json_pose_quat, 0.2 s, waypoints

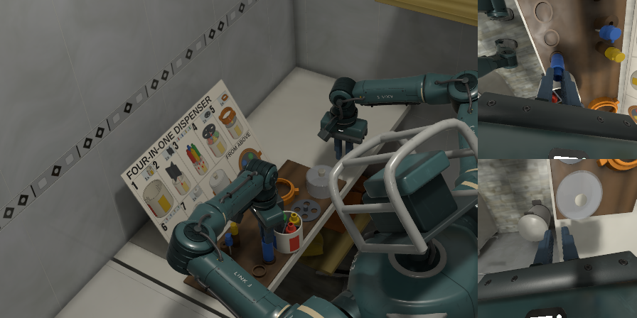R 519 -322 115, -1 0 -100, 92 39 -1, 16. L 465 -1 100, 0 0 -100, 97 -22 0, 14. Base. Camera -467 706 1450, 60 -42 -68, -64 -76 -9
{"right": {"position": [0.519, -0.322, 0.115], "rotation": [0.002, -0.552, -0.834, 0.002], "gripper": 0.016}, "left": {"position": [0.465, -0.001, 0.100], "rotation": [0.000, 0.782, 0.624, 0.002], "gripper": 0.014}, "base": [0.000, 0.000, 0.000]}

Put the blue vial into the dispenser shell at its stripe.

{"right": {"position": [0.519, -0.323, 0.115]}, "left": {"position": [0.466, -0.003, 0.133], "gripper": 0.011}}
